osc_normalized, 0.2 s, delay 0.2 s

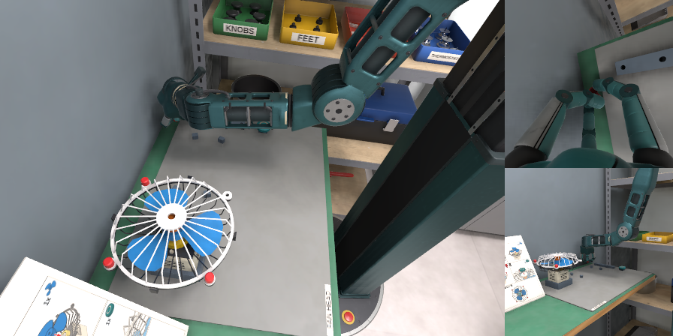R 539 -189 41, 31 -47 -83, -49 67 -56, 15, tips 0 17 130, 14 8 151, -13 8 151. Base. Camera 362 426 578, -6 -63 -77, -100 0 8

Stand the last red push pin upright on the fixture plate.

[-0.274, 0.086, 0.004, -0.009, -0.032, -0.108, 1.00, 0.000, -0.001, -0.010, -0.005, -0.009, 0.004, 0.005, -0.006, 0.004, 0.000, 0.000, 0.000]
